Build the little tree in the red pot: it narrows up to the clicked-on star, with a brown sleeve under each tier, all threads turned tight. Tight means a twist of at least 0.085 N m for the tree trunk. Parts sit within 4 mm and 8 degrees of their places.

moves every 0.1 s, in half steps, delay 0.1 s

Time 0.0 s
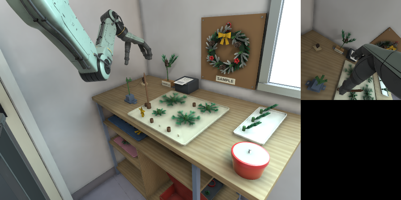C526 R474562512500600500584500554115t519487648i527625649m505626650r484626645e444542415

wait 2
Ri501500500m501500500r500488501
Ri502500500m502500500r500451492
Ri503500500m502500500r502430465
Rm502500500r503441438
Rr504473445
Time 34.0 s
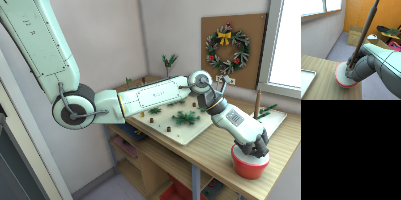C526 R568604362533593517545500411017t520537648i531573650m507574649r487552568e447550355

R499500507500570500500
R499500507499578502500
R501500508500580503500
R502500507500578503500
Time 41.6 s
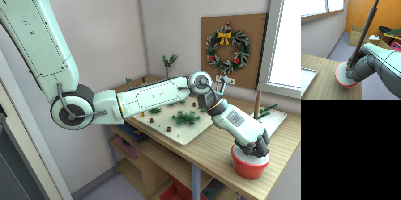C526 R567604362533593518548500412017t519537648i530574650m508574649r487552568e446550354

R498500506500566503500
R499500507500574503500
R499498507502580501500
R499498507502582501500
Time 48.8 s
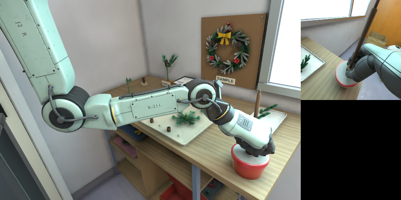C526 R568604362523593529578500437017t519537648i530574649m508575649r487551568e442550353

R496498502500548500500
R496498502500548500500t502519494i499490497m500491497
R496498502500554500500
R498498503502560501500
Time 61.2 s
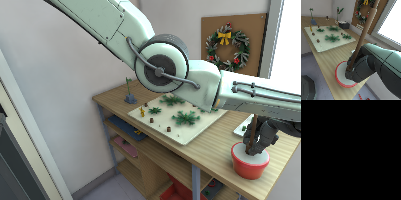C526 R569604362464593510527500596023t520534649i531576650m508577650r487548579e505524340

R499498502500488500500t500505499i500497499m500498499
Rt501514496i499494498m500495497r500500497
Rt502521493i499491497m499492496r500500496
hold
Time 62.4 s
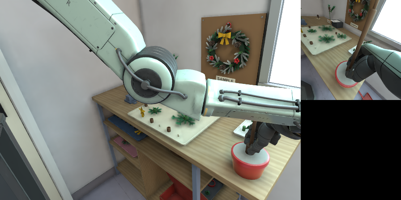C526 R569604362467593517547500588017t520536648i531573649m508573649r487550570e499529340

R497500497500558500500r500501498
R495500496500566500500r500502499
R495500496500572500500t501514496i499494498m500495498
R494500498500574500500t501513496
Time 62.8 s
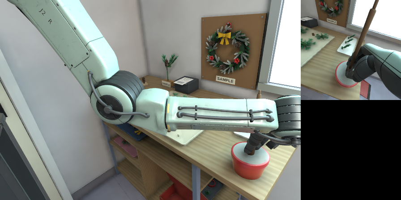C526 R569604361478593531582501557018t519536648i531573650m508573650r487552567e479541342

R494500498498572499500
R494500498498566499500t502512497
R494500501500560500500
R494500501500556500500t502514496m500494497
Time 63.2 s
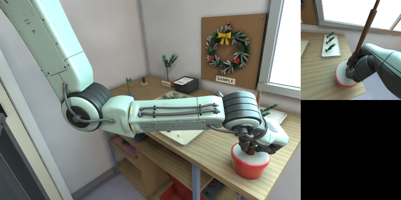C526 R568604361497593537600500508018t519536648i531573650m508574650r487552567e458548349

R494500501500550500500
R496500502500546500500
R496500502500544500500t502515496i498492498m499493498
R496498502500544500500t502516496
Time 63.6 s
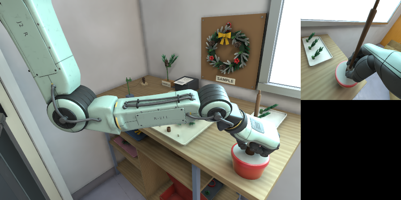C526 R568604361512593535594500466018t519537648i531573650m508574649r487552567e445550352

R496500502500544500500m500492497
R496500502500544500500t502515496m500493497
R496500502500544500500t502513496i499493497m500494497
R497500503502544501500t502512497i499493498m500494498
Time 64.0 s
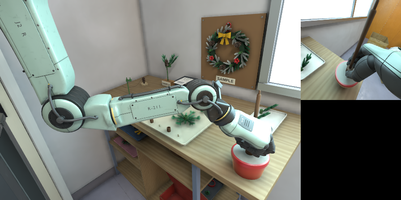C526 R568604361522593530580500440018t519537648i530574650m508574650r487552567e442550353

R497500503500546503500t502511497i499494498
R498500503499548502500t502512497i499493498
R498498503500552500500
R496498505500558500500
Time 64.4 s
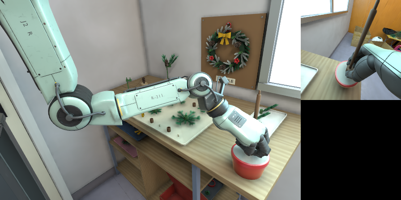C526 R568604362531593520554500416018t519537648i531574650m508574650r487552567e445550354

R498500506500562500500t502511497
R498500506502568501500
R499498507502576501500i499494498m499495498
R501498508500580503500
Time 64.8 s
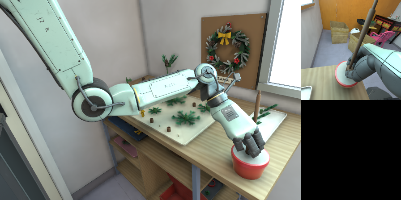C526 R567604362538593503508500400018t520536649i531574650m508574650r487552567e457548359

R502498507500580503500t501510497
R502498507500568503500t501511497
R501498506502554501500
R500498503502534501500t502512497i499493498m500494498
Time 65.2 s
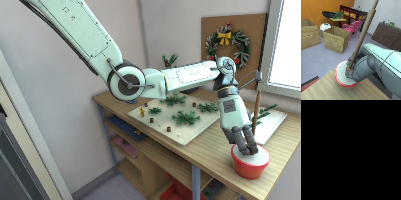C526 R568604362533593482455499411018t520537648i531574650m508574650r487552567e478541369

R500498500502516501500t501509497i499494498m500495498
R499498502502502501500t500503499i500498499m500498499
R498498499502488501500t501500500i500501500m500501500
R498498499502466501500t500499500i500501500
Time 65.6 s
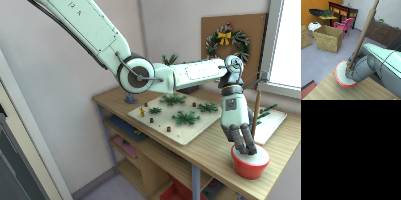C526 R568604362531593480446500416019t519536648i531574650m508574650r487552567e485537371

R497498497501444498500i500501500m500501500
R497500495501428498500t500499500i500501500m500501500
R498500493500420497500t500497500i500503500m500503500
R501500493500422497500t500495500i499507500m500508500r500498503
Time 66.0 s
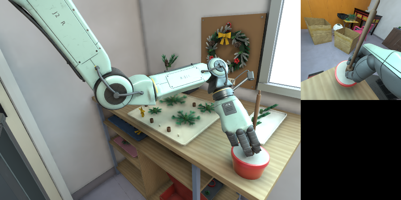C526 R567604362536593496488500401022t520535648i531576650m508576650r487552567e470544365

R501500493500426497500i499506500m500506500r500497507
R501502493501430498500r500497508
R501502496501436498500r500498507
R501500496501446498500r500499505
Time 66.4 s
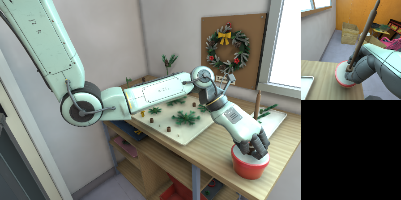C526 R567604362533593516542501409033t520530648i530583650m508582650r487549575e451549356

R503500497501450498500i500499500r500500504
R504502495501452498500
R504502495500454500500
R503502497500456500500
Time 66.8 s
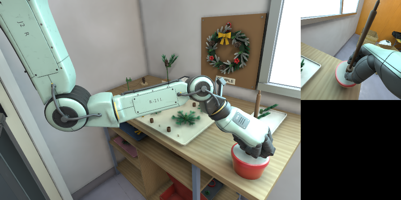C526 R568604361524593527573501432033t520530648i530582650m508582650r487548580e444550353

R503500497501456498500
R503500497501456498500
R504500498501458498500
R504500498500456500500
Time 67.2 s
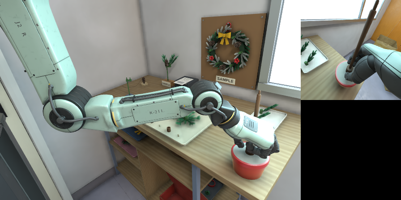C526 R568604361515593534591501460033t520530648i530582650m508582650r487549580e444550352

R504500498500454500500
R504500498500454500500
R503500500500454500500i500499500m500499500
R504500501500448500500t500503500i500496500m500496500
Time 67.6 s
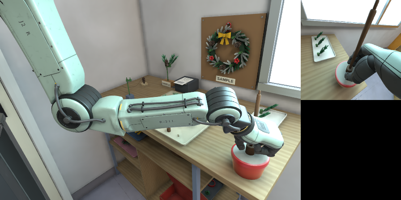C526 R568604361502593537600500493033t520530648i530582650m508582650r487549580e450549351

R504500501500442500500t500504499i500497499m500498499
R504498498500454500500t500499500i500499500m500499500
R504498498500472500500t500501500i500499500m500499500
R500500500500486500500t500505499i500497499m500497499r500500499
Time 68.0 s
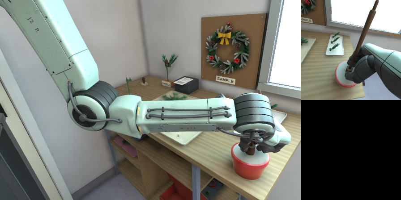C526 R569604361489593536596500529028t520532648i530579650m508580650r487549580e462547347

Rt500499500i501500500m501500500r500499500
Rt500500501i500501500m500499500r500500501
Rt500505500i500498500m500498500r500500499
Rt500499500i500501500m500501500r500501500
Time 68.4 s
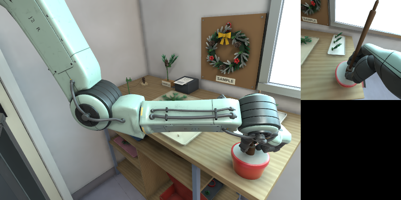C526 R568604361488593535595500532026t520533648i531578650m508578649r487548580e465546346

R502500501500498500500t500501500i500498500m500498500
R500500503500496500500t500499501i500497501m500496501r500500501
R499500502t500499500m500496500
R497500500500502500500t500499500i500495500m500495500
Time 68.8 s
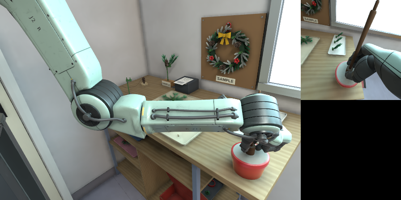C526 R568604361487593535594500534022t520534649i531575650m508575650r487549580e465546346

R498500499500508500500t500504499i500499499m500499499r500500499
R497500500500510500500t500506499m500498499r500500496
R497500500500520500500t500508499i499499499m500498499
R496500499500534500500t501506499i499498499m500496499r500500496
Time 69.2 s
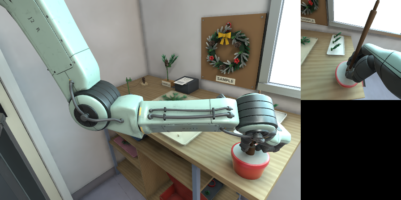C526 R568604361490593536596500528020t519535648i531574650m508575650r487549577e463547347

R496500499500546500500r500500497
R494502501500552500500i500497499r500500497
R494500501500554500500r500500497
R494500501500550500500t500505499r500501497
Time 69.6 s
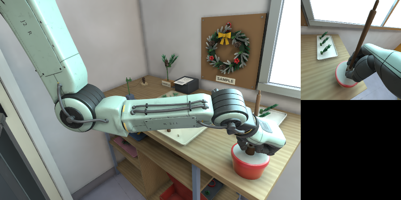C526 R568604361502593537600500493019t520536648i531574649m508575650r487549573e453549350

R496500502500546500500r500501497
R496500502500546500500
R496500502499544502500r500501498
R495500503499544502500
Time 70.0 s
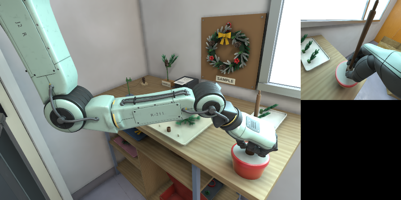C526 R568604361515593534591501458019t519536648i531574649m508576650r487550570e444550352

R496500502500546500500
R496502502500546500500
R495502503500546500500t503505499m499495498
R496500505500548500500
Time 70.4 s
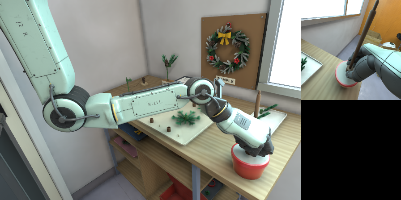C526 R568604362526593527572500430019t518537648i531574649m508576651r487550569e443550353

R497500503499552502500
R497502503499556502500
R498500506500556500500
R498500506500552500500t504505499
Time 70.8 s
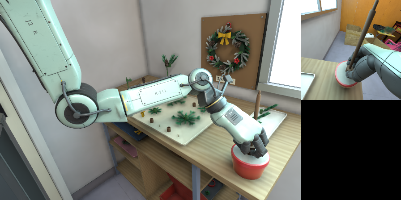C526 R567604362534593514539500408018t518537648i531575650m508575650r487550569e448550355

R499500504502542501500
R500500503502526501500
R499500502500514503500
hold
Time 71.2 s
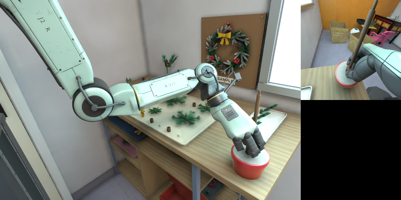C526 R567604362537593505513500401018t519537648i531575650m508575650r487550569e458548360

hold
R500502500500500500500
Rt504512497i498492498m500493497r500500501
R499502502t505524492i497487496m500488494
R499502502500502500500t506531488i497483494m499484492
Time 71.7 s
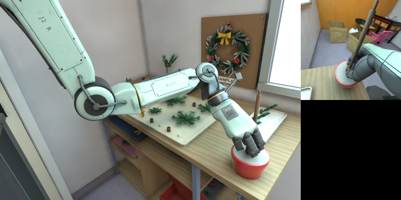C526 R567604362537593504512500401017t519537648i531574650m508574650r487550569e458548360

R499502502500504500500r500501499
R499502502500506500500t506530488i497483494r500501498
R499502502502514501500
R499502502502524501500t506529489m500485494
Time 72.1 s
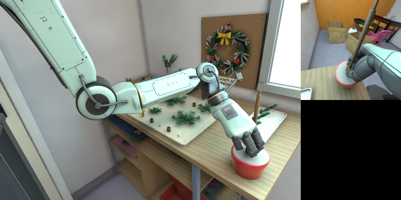C526 R567604362537593503508500400016t519539648i531574650m507574649r487551568e459548360

R499502502500532500500
R497502503500538500500t506527490i497484494m500486494
R499502504502542501500t506526491i497485495
R500502503502544501500t506525491m500487494
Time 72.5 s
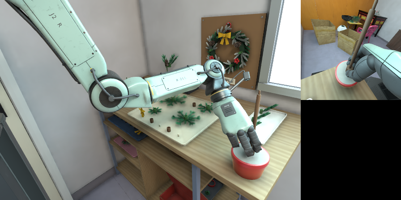C526 R567604362537593494484500401016t519539648i531574650m507574649r487551568e467545364

R500502503500544500500t506524492i497486495
R499502504500542500500t508523492
R497502503500536503500t510522493m499486494
R499502502500530503500r500500499
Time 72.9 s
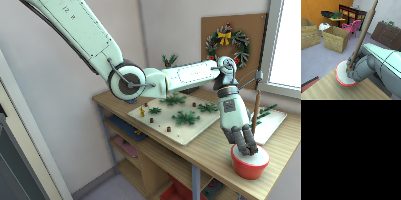C526 R567604362534593483455500411016t515540647i531574650m508576650r487551568e479540369

R500502503502520501500t511523493i497486495m499484494
R500502503502512501500
Rt513523492m499484493
hold
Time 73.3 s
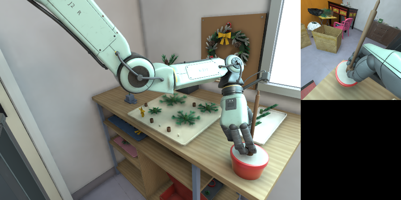C526 R567604362530593479444500417016t515540647i531574650m508576650r487551567e485537371

Rt513522493
hold
Rt511517495i497489496m500488495
R500500503501500498500t504506499i499496499m500496499
R500498503t500499500i500501500m500501500
hold
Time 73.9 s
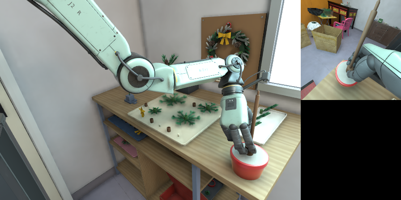C526 R567604362530593480444500417018t515539648i532575650m508577650r487551567e485537371

Rt500499500
Ri500500499m500500499
Rt500497500i499502500m500502500
Rt502493500i499507499m500506499r500499504
R500498500t503489501i499511500m500510500r500498506
